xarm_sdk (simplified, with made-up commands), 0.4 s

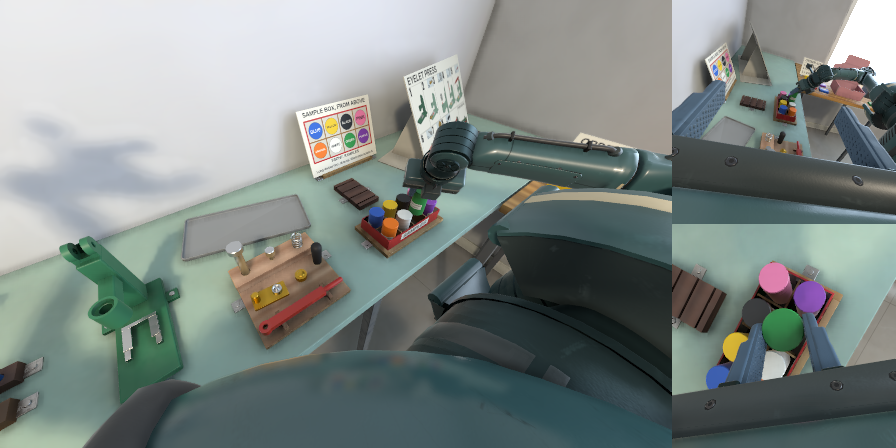R 340 -491 122, 36 -42 -83, -76 -64 0, 37. L 500 149 430, -2 -100 -7, -100 2 7, 110. Base. Head -36 45. Camera 95 -48 468, 57 -42 -70, -59 -81 0
right.set_servo_cartesian([339.8, -490.8, 121.8, -179.7, -33.6, -50.1])
right.set_gripper_position(285)
left.set_servo_cartesian([500.5, 149.3, 430.5, 135.7, -84.4, -46.9])
left.set_gripper_position(850)
base.move(0.0, 0.0, 0.0)
head.move(-36.3, 44.8)

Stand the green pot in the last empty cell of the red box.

right.set_servo_cartesian([338.8, -490.8, 117.5, -179.7, -33.6, -50.1])
right.set_gripper_position(262)
left.set_servo_cartesian([500.4, 149.4, 430.2, 135.6, -84.4, -46.9])
base.move(-0.1, 0.0, 0.0)
